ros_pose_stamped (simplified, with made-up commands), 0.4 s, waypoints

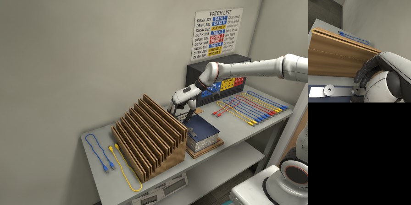R 522 233 125, 2 1 -100, 45 89 2, 34, tips 21 39 177, 34 94 178, 9 94 178, -14 57 94, -31 55 85. Base. Camera -99 695 705, 76 -37 -53, -45 -89 -1
pose: {position: {x: 0.5221, y: 0.2329, z: 0.1252}, orientation: {x: 0.230, y: 0.973, z: 0.008, w: 0.008}}
gripper: {position: 0.0337}
thumb: {thumb_x: 0.0214, thumb_y: 0.0389, thumb_z: 0.1765}
index: {index_x: 0.0340, index_y: 0.0942, index_z: 0.1776}
middle: {middle_x: 0.0093, middle_y: 0.0936, middle_z: 0.1776}
ring: {ring_x: -0.0139, ring_y: 0.0568, ring_z: 0.0939}
little: {little_x: -0.0306, little_y: 0.0551, little_z: 0.0847}
base: {forward: 0.0000, left: 0.0000, turn_left: 0.000}

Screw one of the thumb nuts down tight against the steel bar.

pose: {position: {x: 0.5229, y: 0.2337, z: 0.1247}, orientation: {x: -0.091, y: 0.996, z: 0.009, w: -0.001}}
gripper: {position: 0.0339}
thumb: {thumb_x: 0.0211, thumb_y: 0.0385, thumb_z: 0.1765}
index: {index_x: 0.0340, index_y: 0.0941, index_z: 0.1776}
ring: {ring_x: -0.0140, ring_y: 0.0569, ring_z: 0.0940}
little: {little_x: -0.0303, little_y: 0.0551, little_z: 0.0848}
base: {forward: -0.0001, left: -0.0001, turn_left: 0.000}
